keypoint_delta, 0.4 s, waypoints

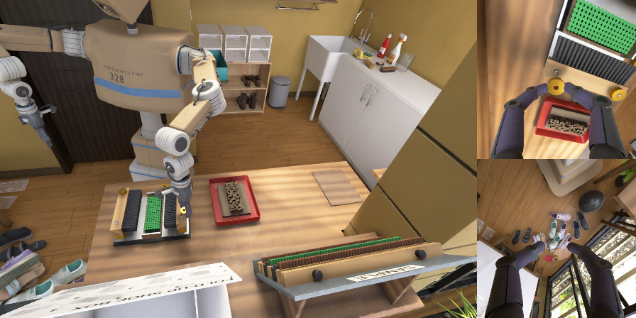R -745 704 801, 0 100 0, 75 0 -67, 36, tips 0 -27 146, 0 26 146. L -133 747 527, 1 100 0, -53 0 85, 23, tips 0 19 145, 0 -20 146. Base. Camera 1689, 6 68 73, 100 -8 0

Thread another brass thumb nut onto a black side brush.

R500500500t500500500i500500500 L492504496507499489494499515t500488496i500518494 B500500500
